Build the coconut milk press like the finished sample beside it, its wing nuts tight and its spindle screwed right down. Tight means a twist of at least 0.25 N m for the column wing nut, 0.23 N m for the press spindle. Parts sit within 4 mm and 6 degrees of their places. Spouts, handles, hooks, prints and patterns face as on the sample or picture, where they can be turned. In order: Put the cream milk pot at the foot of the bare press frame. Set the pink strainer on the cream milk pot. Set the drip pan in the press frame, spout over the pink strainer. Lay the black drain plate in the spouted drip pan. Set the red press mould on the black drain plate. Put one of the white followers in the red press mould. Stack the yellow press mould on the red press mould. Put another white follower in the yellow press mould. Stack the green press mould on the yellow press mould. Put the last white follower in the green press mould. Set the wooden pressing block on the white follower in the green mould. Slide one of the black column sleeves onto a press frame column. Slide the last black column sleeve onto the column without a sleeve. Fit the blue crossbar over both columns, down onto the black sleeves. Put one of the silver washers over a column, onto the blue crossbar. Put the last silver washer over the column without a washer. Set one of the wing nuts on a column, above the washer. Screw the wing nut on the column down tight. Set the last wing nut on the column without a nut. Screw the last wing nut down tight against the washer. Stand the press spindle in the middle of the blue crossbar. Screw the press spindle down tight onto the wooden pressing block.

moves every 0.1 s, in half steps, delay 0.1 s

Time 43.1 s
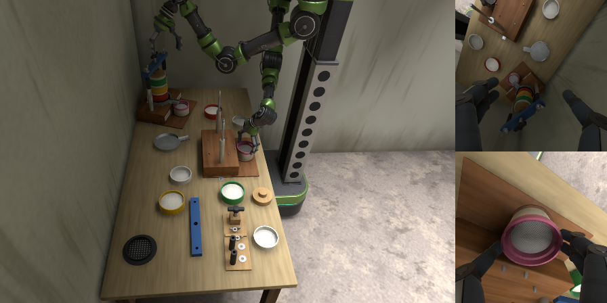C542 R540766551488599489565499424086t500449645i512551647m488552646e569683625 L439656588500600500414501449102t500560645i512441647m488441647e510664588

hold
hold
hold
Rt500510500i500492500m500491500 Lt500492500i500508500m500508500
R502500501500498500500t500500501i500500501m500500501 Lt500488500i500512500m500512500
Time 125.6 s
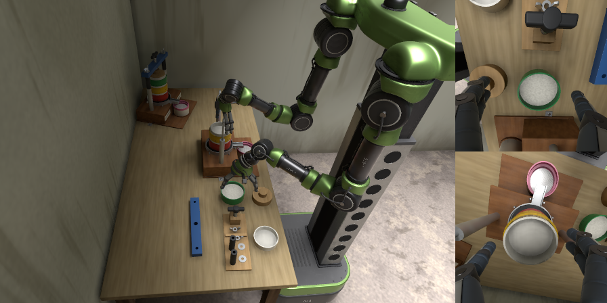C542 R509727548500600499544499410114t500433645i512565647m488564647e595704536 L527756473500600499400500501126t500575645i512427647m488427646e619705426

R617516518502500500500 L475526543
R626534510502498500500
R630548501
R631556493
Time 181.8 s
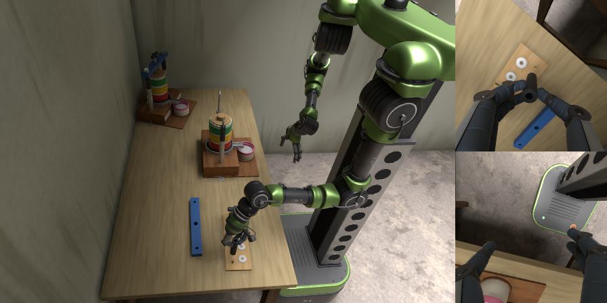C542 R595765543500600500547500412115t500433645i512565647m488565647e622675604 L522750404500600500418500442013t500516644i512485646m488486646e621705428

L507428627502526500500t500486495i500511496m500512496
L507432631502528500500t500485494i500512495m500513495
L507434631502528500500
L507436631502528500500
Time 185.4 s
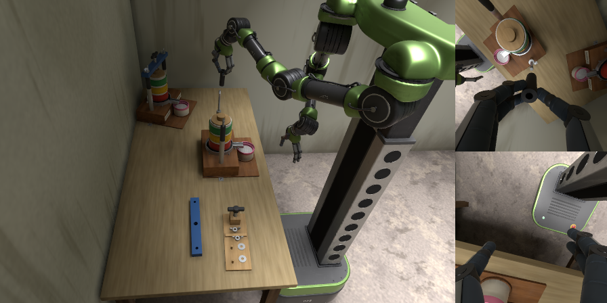C542 R595765543500600500547500412115t500433645i512565647m488565647e621675604 L504675579501600500420501560012t500515644i512485646m488486646e566642500

Lt500491497
L499502492500500500500
L491508483497500496500
L486516478497500494500
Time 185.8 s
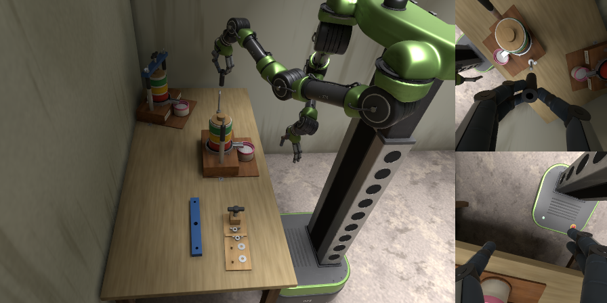C542 R595765543500600500547500412115t500433645i512565647m488565647e622675604 L504675579500600500420500560013t500516645i512485646m488486646e566642500

L486522478
L491524483
L498522490
L501518496
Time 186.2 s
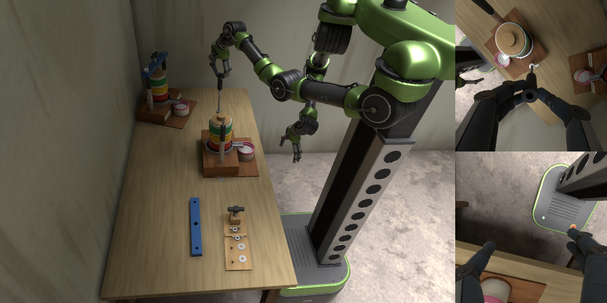C542 R595765543500600500547500412115t500433645i512565647m488565647e622675604 L501679576503600499420503560013t500516645i512485646m488486646e564643498

L504514497
L504512497
hold
hold
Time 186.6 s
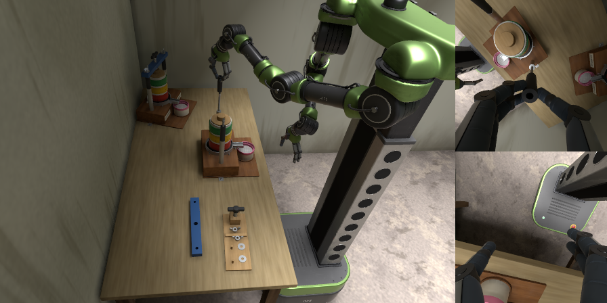C542 R595765543500600500547500412115t500433645i512565647m488565647e622675604 L501681576503600499420503560013t500516645i512485646m488486646e564644498

hold
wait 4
L503496495
hold
hold
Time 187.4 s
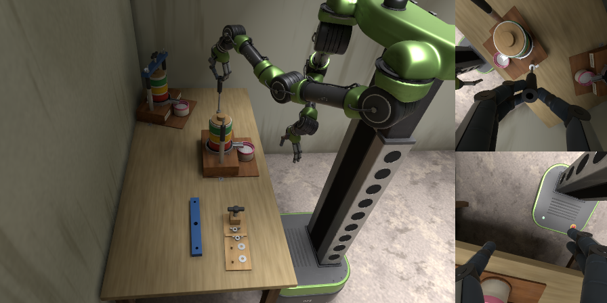C542 R595765543500600500547500412115t500433645i512565647m488565647e622675604 L501681575503600499420503560013t500516645i512485646m488486646e564644498

hold
L504498497
hold
L504502497
L504516497
L504536497
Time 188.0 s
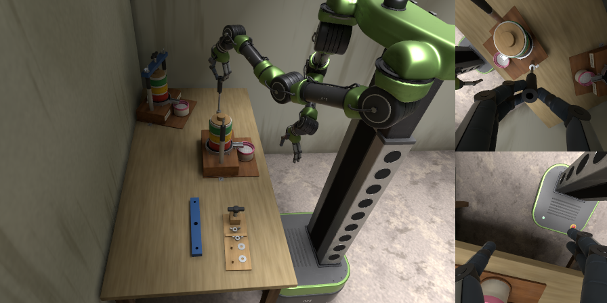C542 R595765543500600500547500412115t500433645i512565647m488565647e622675604 L501682575503600499420503560013t500516645i512485646m488486646e564645498

L504560497
L504576497
L504586497500500500500
L504590497
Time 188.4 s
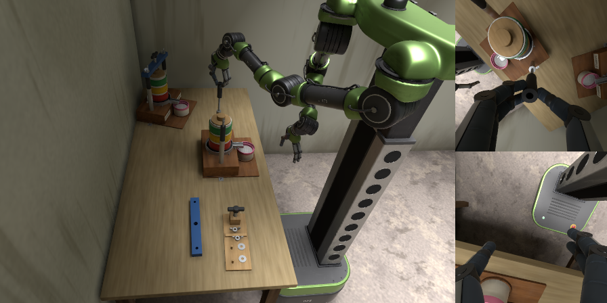C542 R595765543500600500547500412115t500433645i512565647m488565647e622675604 L502691575503600499420503560013t500516645i512485646m488486646e565647497

L504588497
L503584495t500489496i500510496m500509496
L501566496t500487495i500511495m500511495
L501546496500500500500t500489496i500510496m500509496
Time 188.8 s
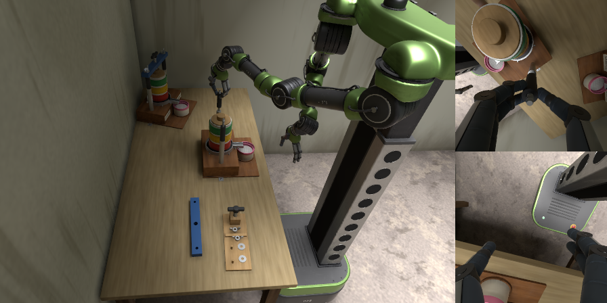C542 R595765543500600500547500412115t500433645i512565647m488565647e622675604 L502705575503600498420504560013t500516645i512485646m488486646e566649496

Lt500487495i500511496m500510496
L503508495t500489496i500509497m500509497
Lt500487495i500510496m500510496
Lt500491497i500508497m500508497
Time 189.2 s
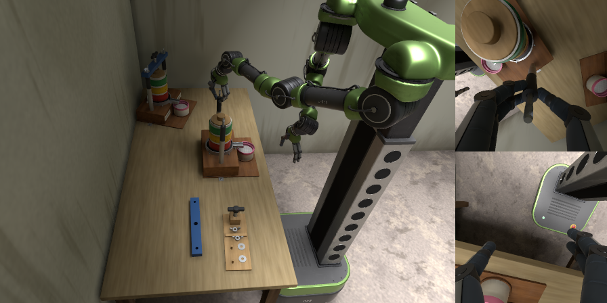C542 R595765543500600500547500412115t500433645i512565647m488565647e622675604 L502710575503600498420504560013t500516645i512486646m488487646e565649496

Lt500489496i500509497m500509497
Lt500487495i500510496m500510496
Lt500493498i500505498m500505498
L504498497500498500500t500501500i500500501m500501500
Lt500502500i500498500m500498500
L504496497t500502500i500497500m500497500
L504486497t500503500i500496500m500496500
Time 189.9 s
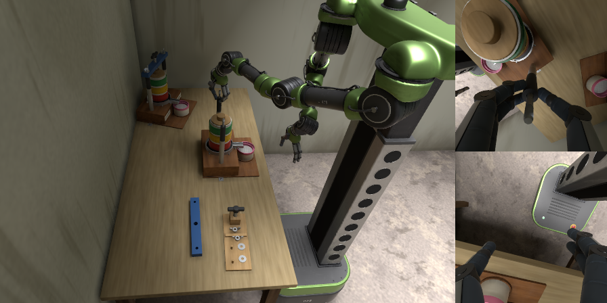C542 R595765543500600500547500412115t500433645i512565647m488565647e622675604 L502710575503600498419504559016t500518645i512485646m488486646e566649496

L502468498500502500500t500508500i500491500m500490500
L502438498t500516500i500484500m500483500
L502404498t500516500i500484500m500483500
L497396482500498500500
